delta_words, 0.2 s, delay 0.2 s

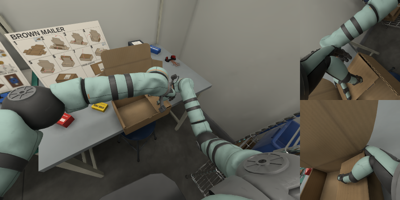R 18 438 405, -83 19 -53, -42 40 81, 50, tips 15 9 105, 18 72 106, 4 73 105. L 99 403 327, -15 97 19, -87 -4 -49, 57, tips 13 -6 105, 18 -75 106, 3 -77 105. Base. Head -22 40. Camera 1295, 6 77 63, 100 -7 0

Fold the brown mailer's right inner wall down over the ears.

R down 2 near 1 tipleft 1 close 1t497501500i500500500m500499500 L right 4 down 28 away 1 tipaway 2 cw 1 tipright 2 close 8t500497500i500505500m500506500 B500500500
